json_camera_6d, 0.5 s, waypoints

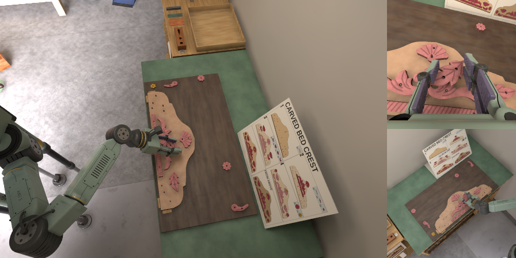R -80 70 983, 73 20 66, 28 79 -55, 46. Base. Camera 1004, 3 -44 -90
{"arm": {"position": [-0.080, 0.070, 0.983], "rotation": [0.626, -0.584, -0.517, 0.282, 0.787, -0.548], "gripper": 0.046}, "base": [0.000, 0.000, 0.000]}

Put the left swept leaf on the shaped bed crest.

{"arm": {"position": [-0.121, -0.072, 1.051], "rotation": [0.686, -0.231, -0.690, -0.308, 0.767, -0.563], "gripper": 0.037}, "base": [0.000, 0.000, 0.000]}
